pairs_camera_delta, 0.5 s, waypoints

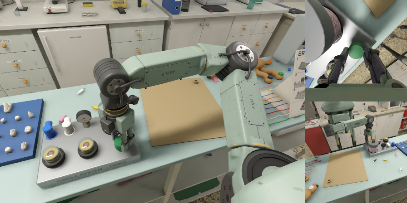R -103 124 542, -5 72 69, 82 43 -38, 41. Base. Camera 558, 5 -72 -69

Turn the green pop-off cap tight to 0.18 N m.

position x=+1 y=+0 z=+0 rotation rx=-0.5 ry=+6.4 rz=+6.1 grip=-5 | base forward=+0 left=+0 turn_left=+0.0
